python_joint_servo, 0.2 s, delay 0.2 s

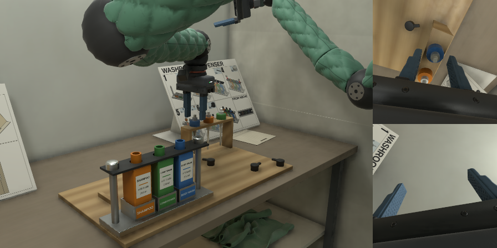R joints 33 11 11 93 66 -80 19, 937 -292 466, 60 76 -25, -18 44 88, 110. L joints 61 20 -82 85 63 -85 -19, 788 -44 153, 0 0 -100, 99 12 0, 46. Torso joints 944. Base. Camera 7 753 444, 69 -67 -28, -70 -72 0
right.servo_j([0.583, 0.184, 0.198, 1.626, 1.149, -1.395, 0.330])
right.gripper.move(0.110)
left.servo_j([1.063, 0.343, -1.424, 1.477, 1.091, -1.487, -0.335])
left.gripper.move(0.046)
torso.move(0.944)
base.move(0.000, 0.000, 0.000)

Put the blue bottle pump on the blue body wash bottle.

left.servo_j([1.043, 0.336, -1.429, 1.451, 1.079, -1.465, -0.348])
left.gripper.move(0.006)
